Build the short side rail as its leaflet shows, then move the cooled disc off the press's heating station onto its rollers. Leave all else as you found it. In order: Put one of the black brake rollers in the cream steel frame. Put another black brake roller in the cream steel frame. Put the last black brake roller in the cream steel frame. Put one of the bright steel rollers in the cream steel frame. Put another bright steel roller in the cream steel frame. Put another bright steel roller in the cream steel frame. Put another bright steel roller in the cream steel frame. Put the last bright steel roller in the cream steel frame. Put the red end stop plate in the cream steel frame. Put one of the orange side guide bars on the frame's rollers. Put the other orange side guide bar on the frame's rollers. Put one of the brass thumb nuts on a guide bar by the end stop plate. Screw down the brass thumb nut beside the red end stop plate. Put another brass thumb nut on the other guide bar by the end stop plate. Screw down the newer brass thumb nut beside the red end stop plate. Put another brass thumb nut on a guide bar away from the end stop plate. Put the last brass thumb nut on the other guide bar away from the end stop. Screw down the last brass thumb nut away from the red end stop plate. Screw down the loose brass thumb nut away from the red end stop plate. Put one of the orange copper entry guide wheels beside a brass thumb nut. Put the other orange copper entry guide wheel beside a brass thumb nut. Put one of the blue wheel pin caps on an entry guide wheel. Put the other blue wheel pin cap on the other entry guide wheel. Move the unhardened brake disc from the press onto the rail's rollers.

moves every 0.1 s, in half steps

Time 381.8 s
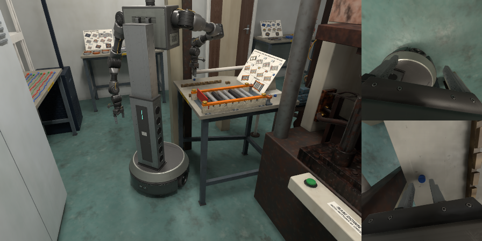C529 R527664755500600500527500404036e569564723 L354750708500600500528500596110e355621730

R500548500
R500532500
R500516500
hold
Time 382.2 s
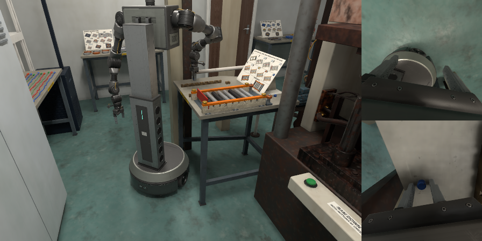C529 R527671755500600500527500404036e567569722 L354750708500600500528500596110e355621730

hold
R500500500500500500476
hold
hold
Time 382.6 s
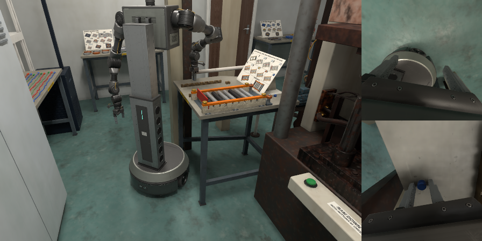C529 R527672755500600500527500404025e567569722 L354750708500600500528500596110e355621730

hold
hold
hold
hold
R500498500500500500490
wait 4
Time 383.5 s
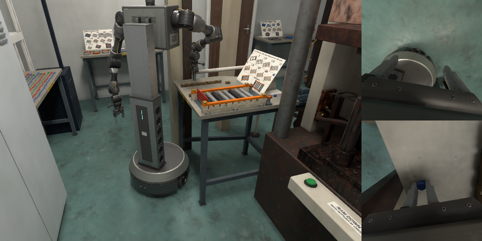C529 R527671755500600500527500404019e567569722 L354750708500600500528500596110e355621730

R501462499e508472506
R501424499e518448508
R501406499e522436506
R506410492
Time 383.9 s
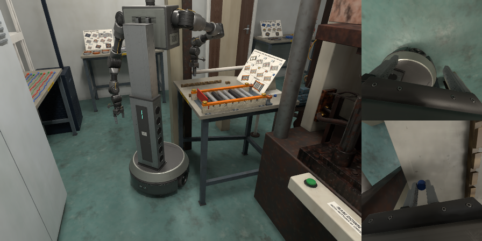C529 R527659755500600501527501404019e571560723 L354750708500600500528500596110e355621730

R525422471
R547442448
R564468428499502501500
R573488417499504501500
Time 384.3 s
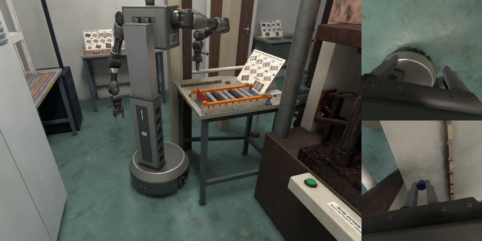C529 R536647746500600501526501404019e581552715 L354750708500600500528500596110e355621730

R576498412500504500500
R576500412e560486400
R575502413499504499500
R575500413
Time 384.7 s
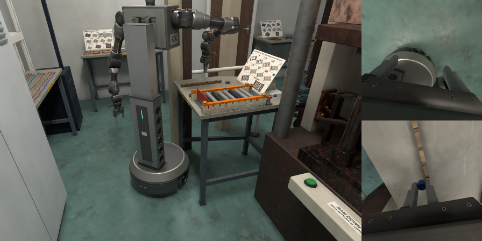C529 R552646728500600501524501403019e594549694 L354750708500600500528500596110e355621730

R576500412500504500500
R576500415
R576502412500504500500
R576502412
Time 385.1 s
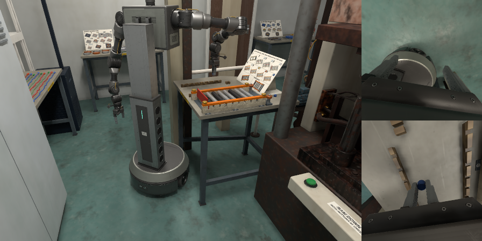C529 R568647710500600501521501402019e602547668 L354750708500600500528500596110e355621730

R575500413500504500500e507478381
R575500413
R578500413499504499500
R576500415
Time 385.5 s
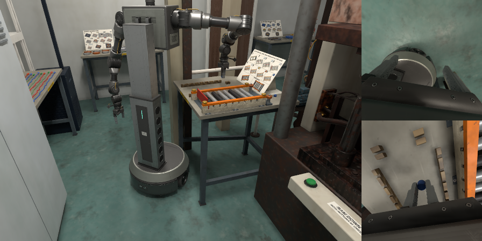C529 R584647692500600500519500402019e602543644 L354750708500600500528500596110e355621730

R576500415500504500500
R575500413
R575500413500502500500
R576500415499504499500
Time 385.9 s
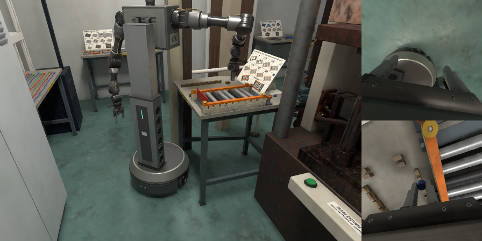C529 R600647674499600500517501402019e598540625 L354750708500600500528500596110e355621730

R576500415
R576500415
R575500413501504499500
R575500413
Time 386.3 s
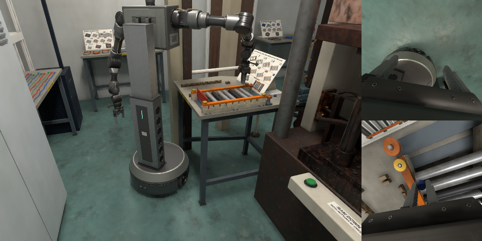C529 R616647656500600500515500401019e593538615 L354750708500600500528500596110e355621730

R575500413500504500500
R578500413499504499500
R576500415
R576500415499502499500
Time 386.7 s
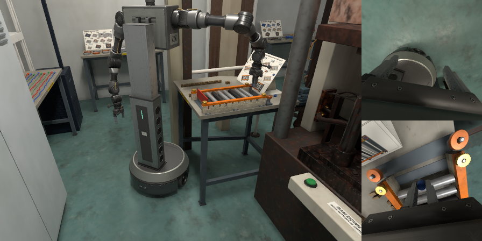C529 R632647638500600501513501401019e592537613 L354750708500600500528500596110e355621730

R575500413499504499500
R575502413
R567514426500504500500
R556526439
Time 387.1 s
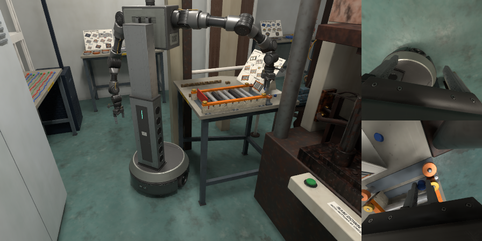C529 R647648621499600501510501401019e595541620 L354750708500600500528500596110e355621730

R534520466
R510508488
hold
hold
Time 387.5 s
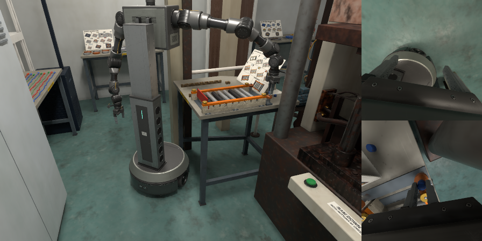C529 R652651617500600500510500400019e597545624 L354750708500600500528500596110e355621730

R499500501
R500502503
R498502504
R498504504499500499500
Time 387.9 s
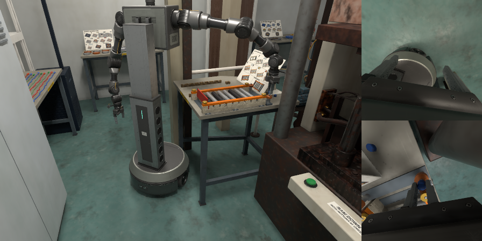C529 R652651617500600500510500400019e597545624 L354750708500600500528500596110e355621730

R497506503
R497510500
R499512499
R500512500
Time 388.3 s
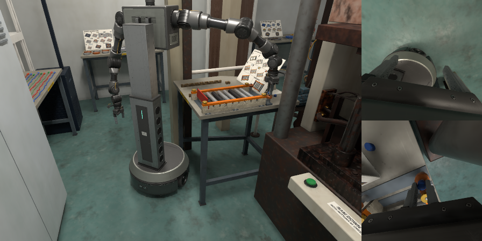C529 R651653617500600500510500400019e597546624 L354750708500600500528500596110e355621730

R500512500
R500512503
hold
hold
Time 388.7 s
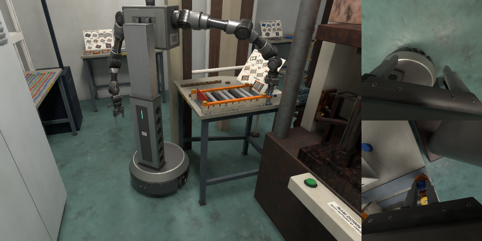C529 R651655617500600500510500400019e597548625 L354750708500600500528500596110e355621730

hold
R499502501
R499506501
R499508501
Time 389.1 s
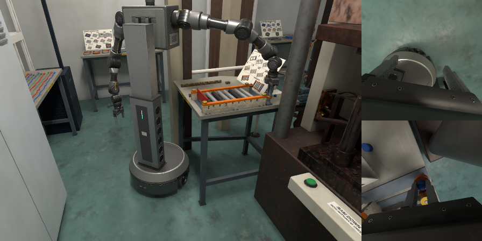C529 R651655617501600500510500400019e597548625 L354750708500600500528500596110e355621730

R499510501
hold
hold
R497506503
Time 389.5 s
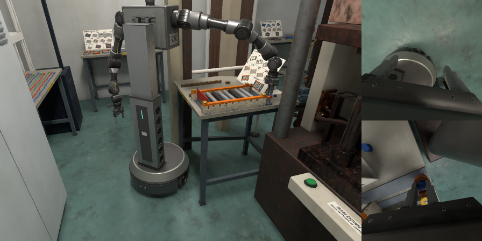C529 R651655617501600500510500400019e597548626 L354750708500600500528500596110e355621730

R497502503
R497498503
R497496503
hold
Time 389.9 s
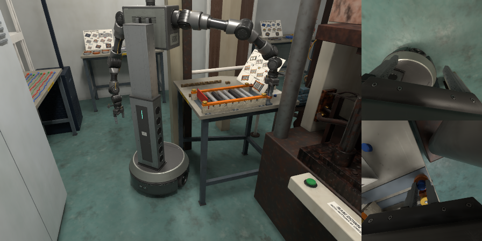C529 R651655617501600500510500400019e597547625 L354750708500600500528500596110e355621730

hold
hold
R499498501500500500500
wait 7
R499498501500500500510
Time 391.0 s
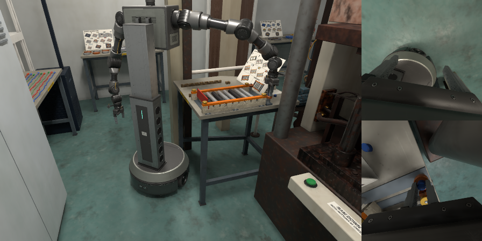C529 R651655617501600500510500400019e597548625 L354750708500600500528500596110e355621730

hold
hold
hold
R500494500
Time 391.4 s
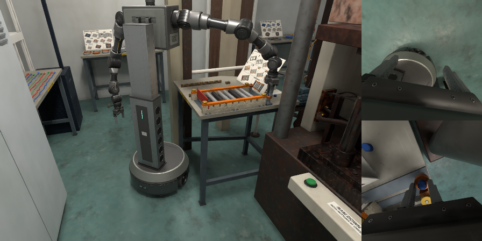C529 R651655617501600500510500400029e597547625 L354750708500600500528500596110e355621730

R500476500
R500456500
R500444500
R499446501
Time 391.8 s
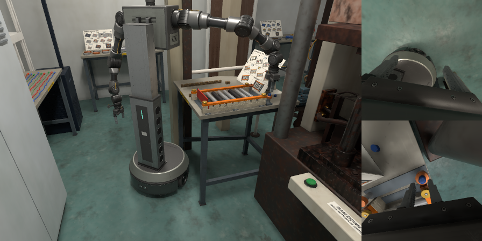C529 R651646617501600500510500400029e596543621 L354750708500600500528500596110e355621730

R497468500
R499490501500500503500
hold
hold
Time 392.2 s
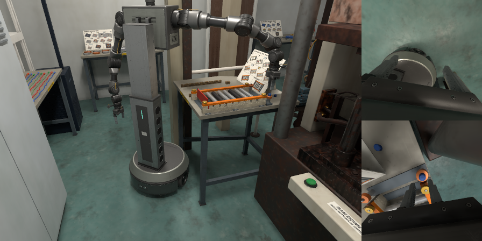C529 R651643617500600500510500400029e596541620 L354750708500600500528500596110e355621730

hold
L500502500
R499498499e497504494 L500508500e500508500
R500498500e497508491 L500516500e499516501
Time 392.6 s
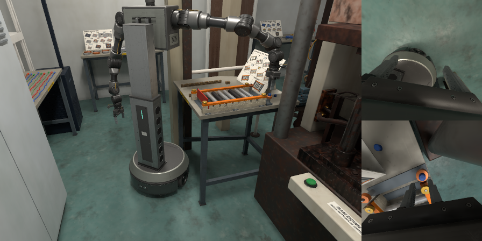C529 R651643617500600500510500400029e596542620 L354751708500600500528500596110e355621730

Re495514489 L500522500e497524503
Re496518487 L500528500e499528501
Re496524487 L500534500e500534500
Re495528486 L500538500e499538501
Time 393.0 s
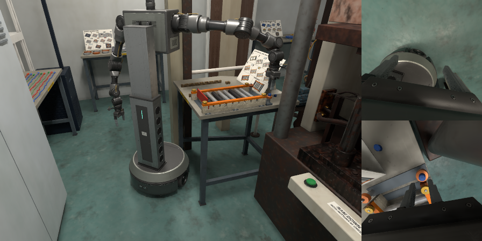C529 R651643617500600500510500400029e595545618 L354757708500600500528500596110e355627730

Re495532486 L500542500e499542501
Re495532489 L497542500e499542501
Re496532490 L500540500e500542500
Re495532491 L500538500e499538501
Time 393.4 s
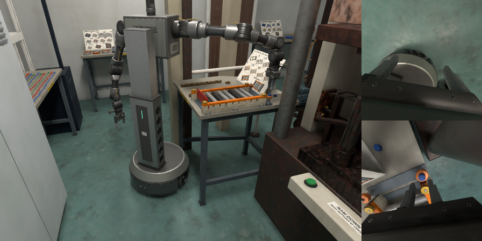C529 R651643617500600500510500400029e593552615 L354766708500600500528500596110e355636730

Re497532494 L500536500e501536501
Re499528496 L500530500e500530500
R500502500e499520496 L500524500e500524500
Re499514499 L499518499e500518500
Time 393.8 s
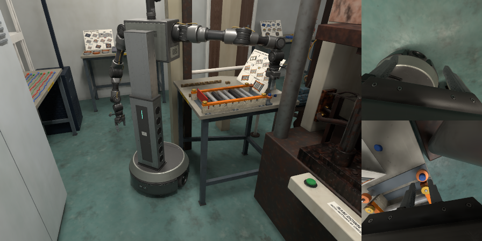C529 R651643617500600500510500400029e593557614 L354772708500600500528500596110e355642730

L500510500
hold
hold
hold
R500498500
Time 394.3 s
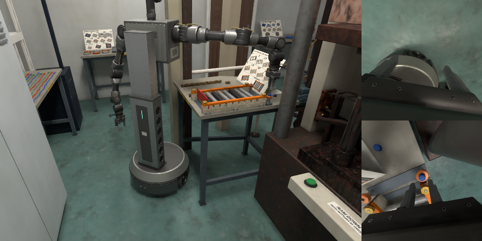C529 R651643617500600500510500400029e593558614 L354773708500600500528500596110e355644730

R500490503
R500482503
R501478504
R503476503
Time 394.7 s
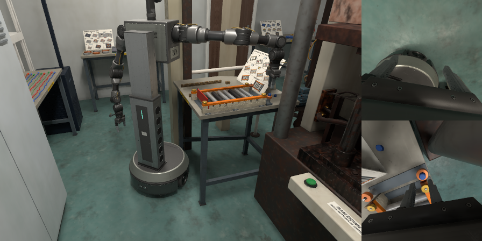C529 R651640617500600500509500400029e593558614 L354773708500600500528500596110e355644730

R503478506
R503478503
R503478503
R507478510503492497506e497476497 Le500500500
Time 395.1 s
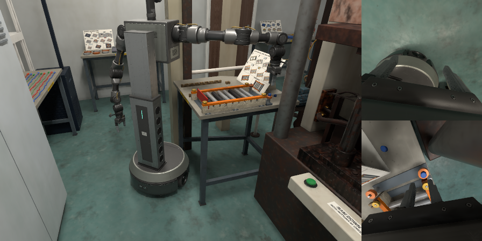C529 R652635618500600500510500400029e593557615 L354773708500600500528500596110e355644730

R522480526507472487500e490468487
R538480549513450479500e488468484
R549486567518438475500
R554494572519434474500
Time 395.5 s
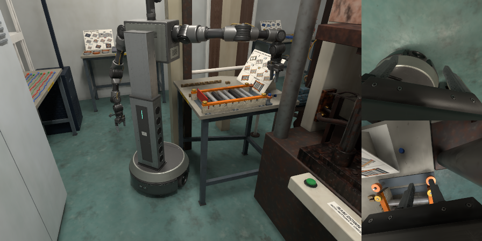C529 R659632627510599510539505408035e592552613 L354773708500600500528500596110e355644730

R558498577519436474500
R553500568518442475500
R538500549513458482500
R525500529509472489500
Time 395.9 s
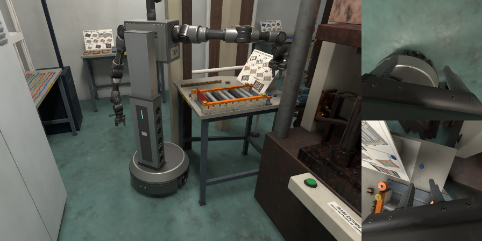C529 R669632641518594527572506431035e595555617 L354773708500600500528500596110e355644730

R516500520506480492500
R515502519506482492500
R515502519506482492500e510518529
R514506520507482493500e518518549 Le501500499
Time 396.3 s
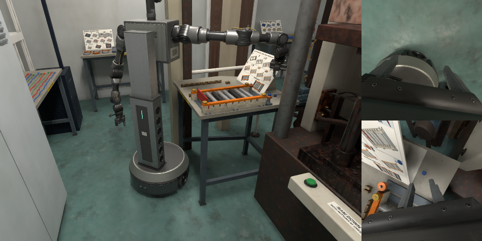C529 R672632645520592534582504442035e597560623 L354773708500600500528500596110e355644730

R513508523506482495500e522512564 Le500500500
R516518526504482493500e518510563 Le497500503
R520524528505480490500e513514546
R519538523504480493500e506522533
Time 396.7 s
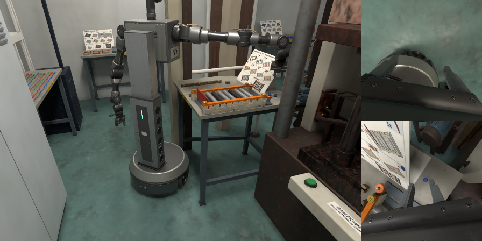C529 R675635650520589541589501454035e600563635 L354773708500600500528500596110e355644730

R512562513e503542533
R504584504501496499500e499562531
R503596500e493574528
R500590497e492566515
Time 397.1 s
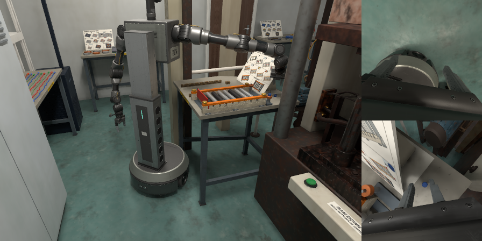C529 R677651652519588543591500459035e600574641 L354773708500600500528500596110e355643730

R499554499e493540504
R499518499
hold
hold
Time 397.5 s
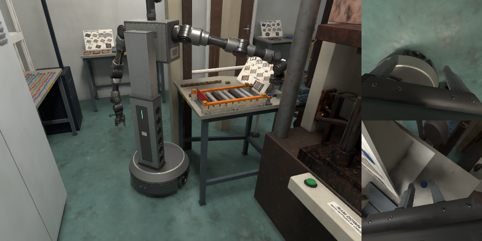C529 R676658652519588543591500459035e599579642 L354773708500600500528500596110e355644730

R501504499
R501522499499500501500
R500540497
R500550497
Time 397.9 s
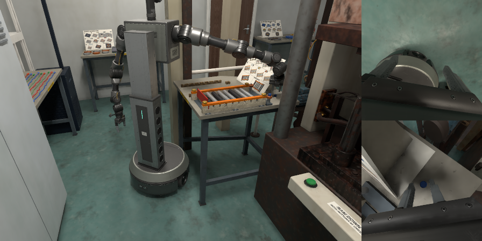C529 R676662652519588543591500459035e599583642 L354773708500600500528500596110e355644730

R500552497499502499500
R500540500
R500524500
R500512500500500500500
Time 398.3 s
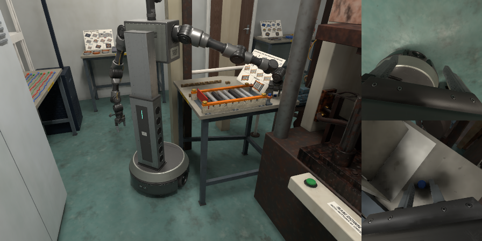C529 R676670651520589542591500458035e596590643 L354773708500600500528500596110e355644730

hold
R500500500
R500498500500500500476
hold
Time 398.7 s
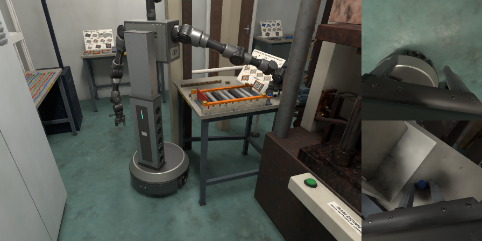C529 R676671651519589542591500458035e596591642 L354773708500600500528500596110e355644730

hold
hold
hold
hold
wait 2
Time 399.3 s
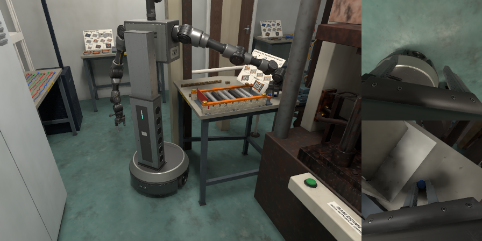C529 R676670651519589542591500458020e596591642 L354773708500600500528500596110e355644730

R503474500e512448469
R501448501
R499428499
R494420500
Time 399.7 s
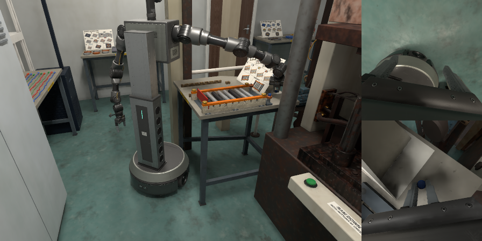C529 R677660652520589542591499458020e598577634 L354773708500600500528500596110e355644730

R499410499
R500408500
R497408503
R493408507
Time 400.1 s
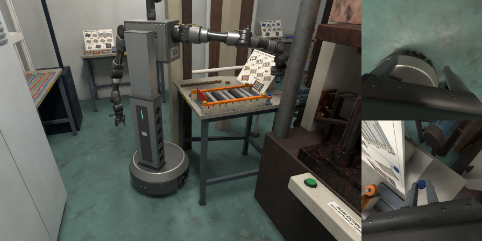C529 R676641652520589542591499458020e599563629 L354773708500600500528500596110e355644730

R483420511501502501500
R473446518501512501500
R467470520500524500500
R465482522500530500500
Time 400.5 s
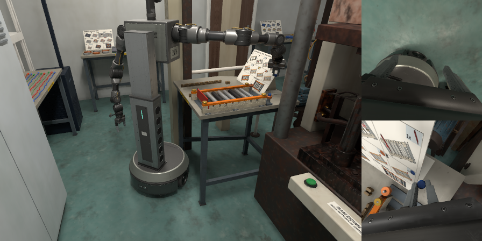C529 R671631655524589539585499448020e595559618 L354773708500600500528500596110e355644730

R461484526500532500500
R445490538500540500500
R425494549501552499500
R412498555503558500500
